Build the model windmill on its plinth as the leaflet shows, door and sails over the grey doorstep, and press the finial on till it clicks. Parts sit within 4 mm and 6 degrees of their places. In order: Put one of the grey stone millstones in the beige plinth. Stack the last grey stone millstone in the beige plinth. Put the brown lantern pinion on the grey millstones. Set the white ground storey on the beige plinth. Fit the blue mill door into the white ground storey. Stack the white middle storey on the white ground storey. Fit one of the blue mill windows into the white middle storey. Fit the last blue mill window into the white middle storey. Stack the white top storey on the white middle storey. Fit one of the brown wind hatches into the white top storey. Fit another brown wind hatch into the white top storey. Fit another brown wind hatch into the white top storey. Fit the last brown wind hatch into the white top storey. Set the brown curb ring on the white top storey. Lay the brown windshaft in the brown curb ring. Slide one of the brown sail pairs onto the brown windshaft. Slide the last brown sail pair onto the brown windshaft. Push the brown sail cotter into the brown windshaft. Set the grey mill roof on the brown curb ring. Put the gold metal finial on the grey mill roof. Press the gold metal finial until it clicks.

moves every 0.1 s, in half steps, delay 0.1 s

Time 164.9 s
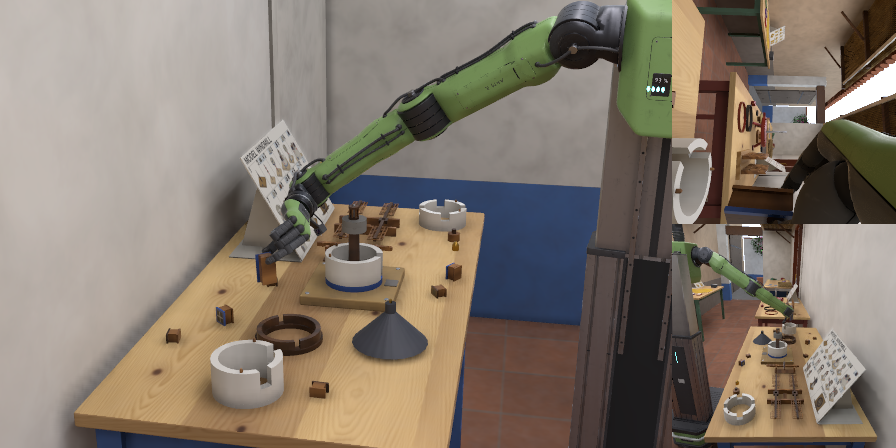C519 R466657651431549447545472415010t514529624i515565625m507545562r490543556e544598695

R501500496 B500500473
B500500487
R500500496
R500500496
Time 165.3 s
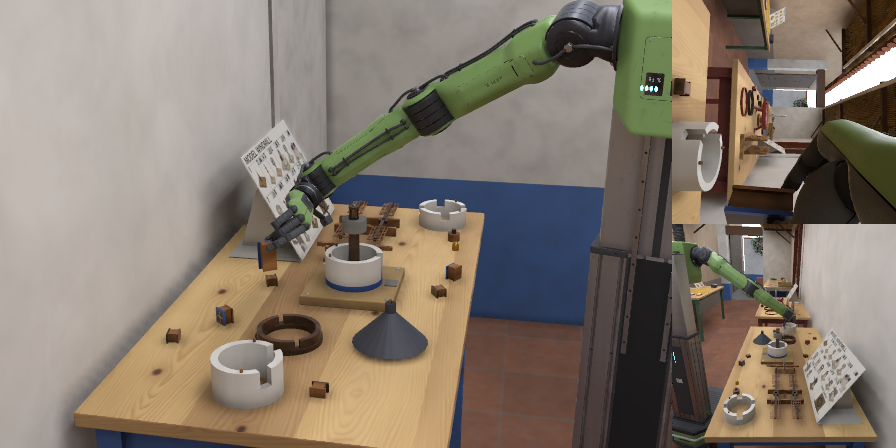C519 R465657664427549452539472412010t514529624i515565625m507545562r490543556e547598705

Rt502513496
hold
hold
R495508492502506497500
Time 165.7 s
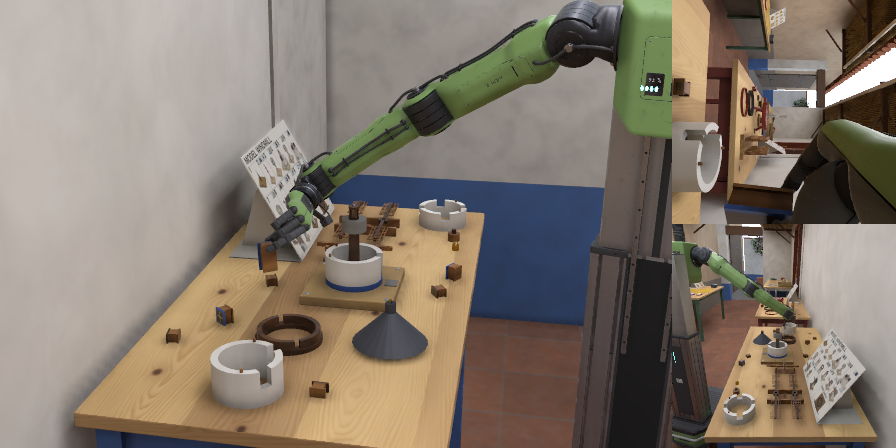C519 R465657663427549452539472412010t515529624i515565625m507545562r490543556e547598704

R489518484504514490500
R483528478507520485500
R480530476510526485500
R479528480511530483500
